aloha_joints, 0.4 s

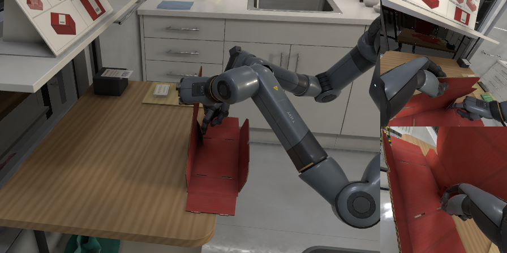R joints 20 27 -20 111 38 -80 -3, 573 -131 828, 0 -1 -100, 77 64 0, 0, tips 35 77 95, 29 109 121, 6 40 65, -13 37 59. L joints 34 31 -18 112 54 -65 66, 623 33 1026, -2 -82 -57, -100 0 4, 0, tips 18 -44 121, 24 -57 124, 6 -59 124, -14 -60 121. Torso joints 587. Base. Camera 529 997 1487, 10 -85 -51, -99 -12 1
[0.587, 0.545, -0.311, 1.960, 0.940, -1.135, 1.155, 0.00, 0.018, -0.044, 0.121, 0.024, -0.057, 0.124, 0.006, -0.059, 0.124, -0.014, -0.060, 0.121, 0.356, 0.463, -0.354, 1.930, 0.658, -1.392, -0.055, 0.00, 0.035, 0.077, 0.095, 0.029, 0.109, 0.121, 0.006, 0.040, 0.065, -0.013, 0.037, 0.059, 0.587, 0.000, 0.000, 0.000]

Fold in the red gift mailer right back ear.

[0.585, 0.543, -0.317, 1.949, 0.941, -1.138, 1.153, 0.00, 0.021, -0.064, 0.110, 0.024, -0.043, 0.117, 0.006, -0.050, 0.120, -0.014, -0.058, 0.120, 0.323, 0.534, -0.282, 1.952, 0.821, -1.406, -0.222, 0.00, 0.035, 0.078, 0.094, 0.029, 0.110, 0.121, 0.006, 0.040, 0.065, -0.013, 0.037, 0.059, 0.586, 0.000, 0.000, 0.000]
